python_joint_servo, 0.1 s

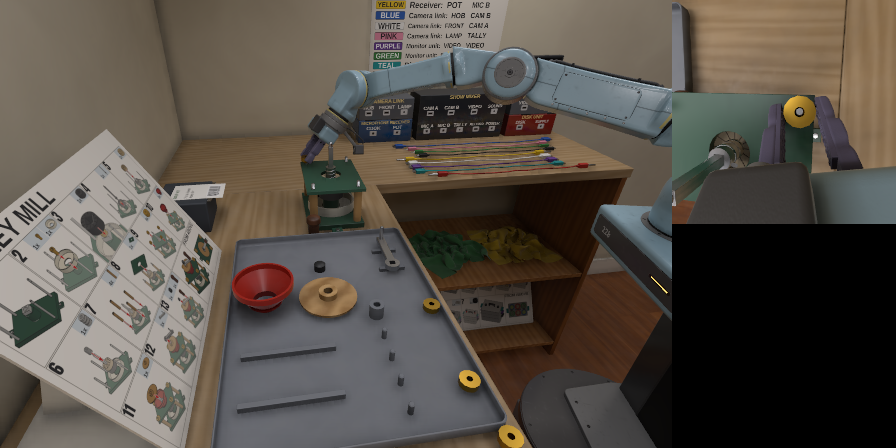R joints 23 73 20 34 -3 56 -67, 854 -167 121, 56 27 -79, 43 -90 0, 27. Torso joints 581. Camera 710 713 451, 8 -86 -50, -100 -9 0
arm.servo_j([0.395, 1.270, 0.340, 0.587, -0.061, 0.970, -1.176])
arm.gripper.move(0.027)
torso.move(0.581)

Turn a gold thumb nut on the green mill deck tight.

arm.servo_j([0.398, 1.266, 0.343, 0.594, -0.061, 0.971, -1.183])
arm.gripper.move(0.022)
